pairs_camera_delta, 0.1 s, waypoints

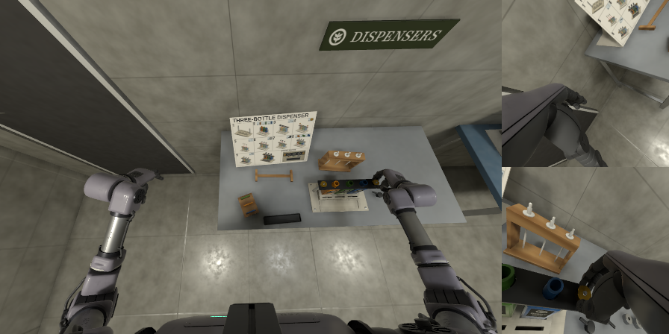R 595 73 795, -1 36 93, 33 -88 34, 20, tips 11 29 123, 22 63 125, 5 64 125, -12 43 56, -28 41 51. L -411 90 691, -22 56 80, -24 77 -60, 96, tips 15 12 123, 26 -105 124, 5 -106 125, -16 -106 122, -40 -102 103. Base. Camera 917, 0 -36 -93

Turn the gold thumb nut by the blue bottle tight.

R: position x=+2 y=+2 z=-1 rotation rx=+0.0 ry=+3.3 rz=+6.8 grip=-14 thumb thumb_x=+10 thumb_y=+41 thumb_z=-21 index index_x=-2 index_y=-25 index_z=-11 middle middle_x=+0 middle_y=-23 middle_z=-12 ring ring_x=+0 ring_y=-1 ring_z=+1 little little_x=+0 little_y=+0 little_z=+0 | L: position x=+1 y=+0 z=+0 rotation rx=+0.5 ry=+0.0 rz=-0.1 | base forward=+0 left=+0 turn_left=+0.0
